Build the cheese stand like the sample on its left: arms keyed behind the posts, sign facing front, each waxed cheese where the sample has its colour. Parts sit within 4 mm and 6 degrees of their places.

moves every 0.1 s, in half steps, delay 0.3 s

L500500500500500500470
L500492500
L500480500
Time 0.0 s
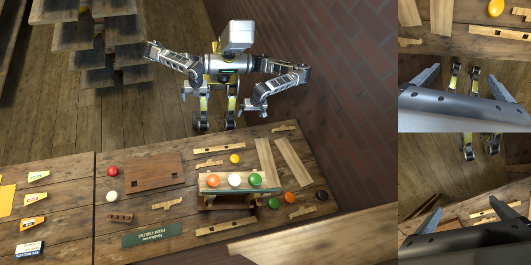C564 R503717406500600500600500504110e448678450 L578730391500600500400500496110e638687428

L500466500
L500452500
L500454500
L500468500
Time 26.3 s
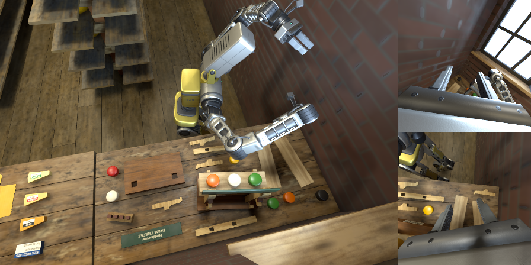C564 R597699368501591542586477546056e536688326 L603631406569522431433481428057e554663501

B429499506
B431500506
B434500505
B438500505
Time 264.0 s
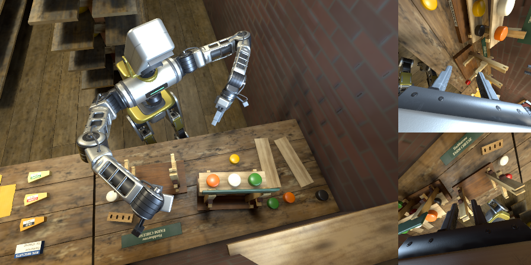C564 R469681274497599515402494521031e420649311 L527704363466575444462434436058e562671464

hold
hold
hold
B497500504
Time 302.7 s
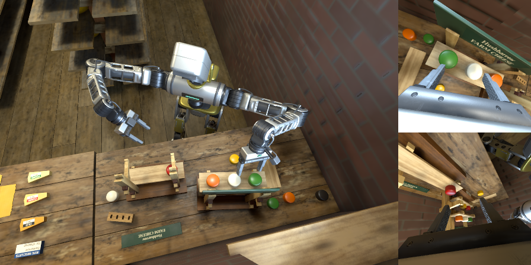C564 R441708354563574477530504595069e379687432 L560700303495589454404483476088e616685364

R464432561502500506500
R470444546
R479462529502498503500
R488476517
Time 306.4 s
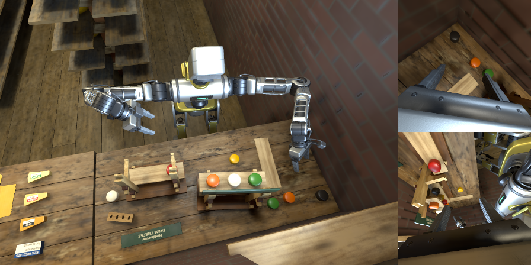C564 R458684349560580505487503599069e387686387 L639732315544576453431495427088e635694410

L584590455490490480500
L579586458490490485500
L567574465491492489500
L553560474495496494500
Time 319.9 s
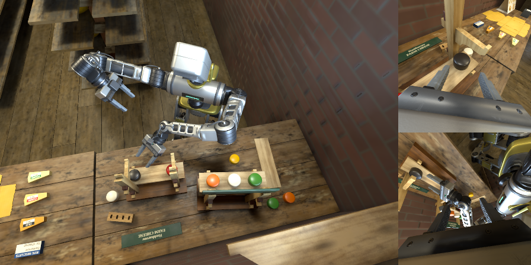C564 R429684375557580481528503596069e380686438 L437732328436552443436506576069e537675339

L517450583463568491500e559456520
L530468581456572486500e559448530
L542482576452572481500
L556496568451572480500
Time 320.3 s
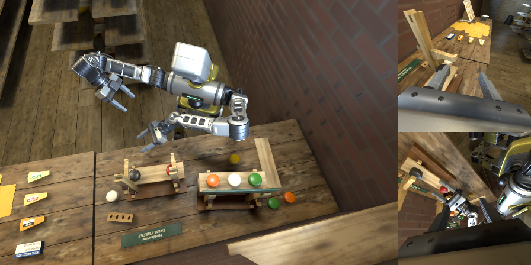C564 R429684375557580481528503596069e380686438 L437717345415541467474522594069e549667342

L566508562453572479500
L578520551454570477500
L586528542454568477500
L595536530456568476500
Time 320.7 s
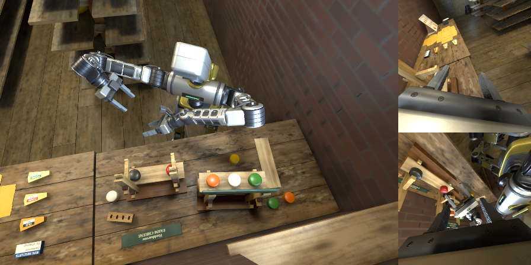C564 R429684376557580481528503596069e380686438 L448714361411547498527554580069e561654353

L600540521459568476500
L604546510463566476500e538496519
L607548500466564476500e543514497
L610550488469562476500e549528482
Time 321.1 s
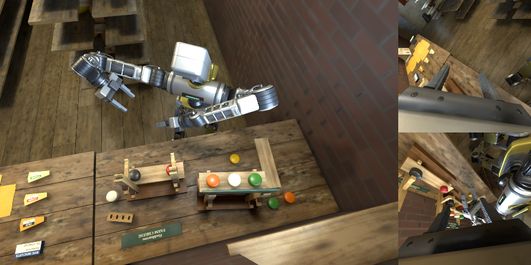C564 R429684375557580481528503596069e380686438 L469721369429566524570566528069e570647364

L609550481472560477500e552538472
L609550473474560477500e550548466
L609550468476558476500e548554465
L609550461480558475500e547560463
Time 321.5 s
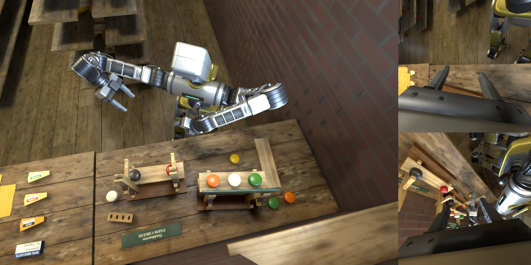C564 R429684375557580481528503596069e380686438 L493731368454582534581554478069e581652361

L608548456482556474500e543564464
L606550450483554472500e538568465
L606550447486552473500e535570470
L603552447488550471500e532570473
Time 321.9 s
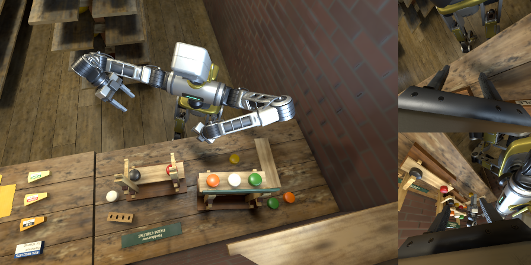C564 R429684376557580481528503596069e380686438 L513740361481592534573537442069e591665354

L601552447489548470500e524562479
L596552450491544469500e519556482
L588552457492538471500e513546487
L568546467493528475500e507536489
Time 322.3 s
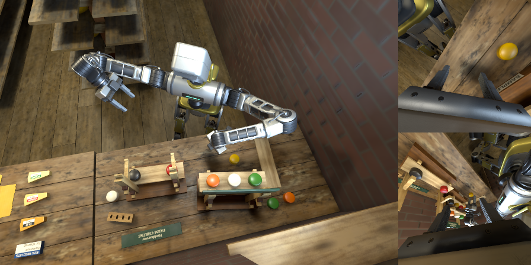C564 R429684375557580481528503596069e380686438 L535750350511596526550517415069e598679349

L551538478494518479500e505532491
L538532483495510484500e504526492
L530526489495504487500
L516516495
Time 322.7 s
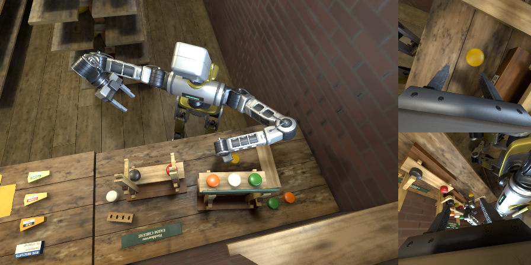C564 R429684375557580481528503596069e380686438 L553761342537592515529504404069e601687347

L504506499498502497500
hold
L500500500500500500500
L500500500500500500519
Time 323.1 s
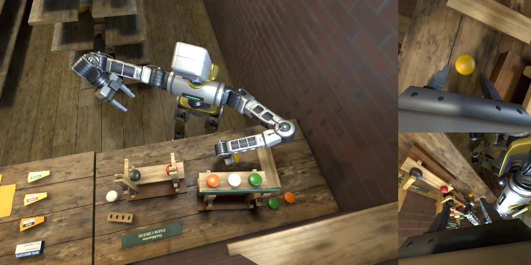C564 R429684375557580481528503596069e380686438 L558764340542590512527500404069e601689346

hold
hold
hold
L500502500
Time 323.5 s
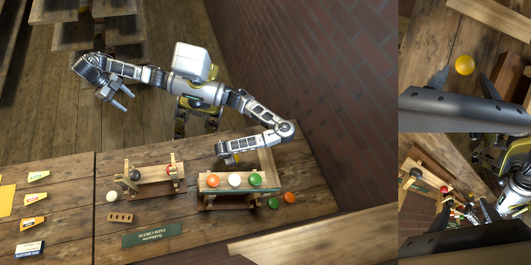C564 R429684375557580481528503596069e380686438 L558764340543590511526500404088e600689346

L503510500
L508520501501500502500
L514534502e518530504
L518546504e521540504
L519546505
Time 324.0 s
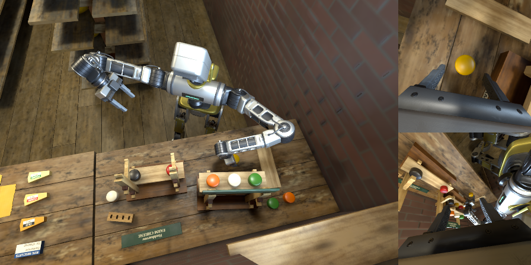C564 R429684375557580481528503596069e380686438 L558766340543590511526500403088e601690346

L518538506
L512526503e518526506
L508516501
hold
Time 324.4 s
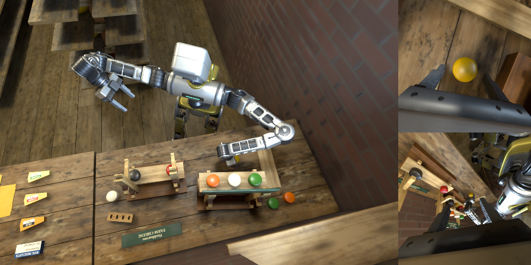C564 R429684375557580481528503596069e380686438 L562775341542590512526500404088e604697346

L500502500
hold
hold
L500500500500500500463
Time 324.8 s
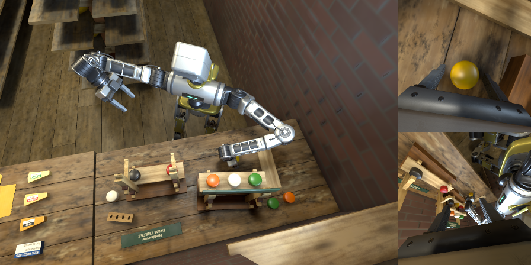C564 R429684375557580481528503596069e380686438 L563778341542590512526500404088e605700347

hold
hold
hold
hold
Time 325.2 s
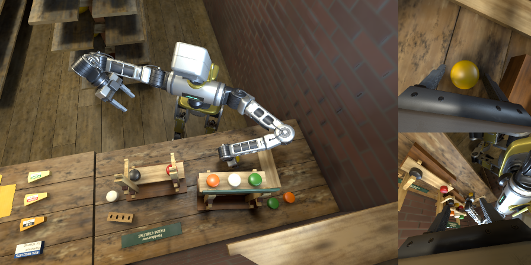C564 R429684375557580481528503596069e380686438 L563778341542590512526500404059e605700347

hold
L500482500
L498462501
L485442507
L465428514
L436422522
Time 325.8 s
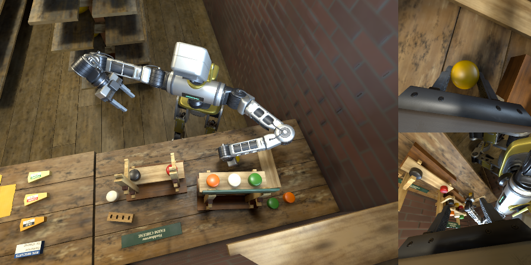C564 R429684375557580481528503596069e380686438 L563775341542590512526500403056e606699348

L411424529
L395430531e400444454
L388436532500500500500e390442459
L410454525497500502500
